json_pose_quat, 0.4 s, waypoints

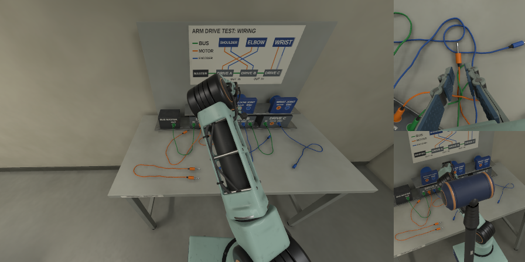R 566 -44 99, -19 -20 -96, -78 63 3, 25. Base. Camera 3 139 663, 74 3 -67, 4 -100 0
{"arm": {"position": [0.566, -0.044, 0.099], "rotation": [0.131, 0.429, -0.893, 0.046], "gripper": 0.025}, "base": [0.000, 0.000, 0.000]}

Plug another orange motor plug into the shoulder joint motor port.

{"arm": {"position": [0.552, -0.062, 0.071], "rotation": [0.150, 0.340, -0.926, 0.060]}}
